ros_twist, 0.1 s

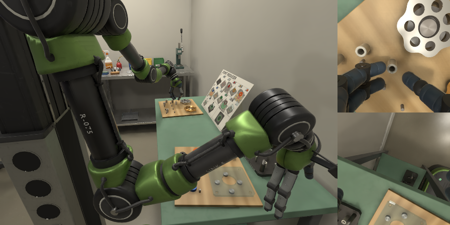R 515 -280 172, 17 -3 -98, -91 -38 -15, 126, tips 0 -75 146, 12 74 147, -12 74 147. L 433 712 65, 0 0 -100, 75 -66 0, 20, tips 0 19 145, 12 -18 147, -12 -18 146. Base. Camera 191 -540 515, 13 90 -41, 99 -16 -3

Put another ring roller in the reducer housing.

right_twist: {linear: {x: 0.000, y: 0.000, z: 0.000}, angular: {x: 0.00, y: 0.00, z: 0.00}}
right_gripper: {position: 0.126}
right_thumb: {thumb_x: 0.000, thumb_y: 0.000, thumb_z: 0.000}
right_index: {index_x: 0.000, index_y: 0.000, index_z: 0.000}
right_middle: {middle_x: 0.000, middle_y: 0.000, middle_z: 0.000}
left_twist: {linear: {x: 0.004, y: 0.004, z: -0.069}, angular: {x: 0.00, y: 0.00, z: 0.00}}
left_gripper: {position: 0.020}
left_thumb: {thumb_x: 0.000, thumb_y: 0.000, thumb_z: 0.000}
left_index: {index_x: 0.000, index_y: 0.000, index_z: 0.000}
left_middle: {middle_x: 0.000, middle_y: 0.000, middle_z: 0.000}
cmd_vel: {linear: {x: 0.000, y: 0.000}, angular: {z: 0.00}}
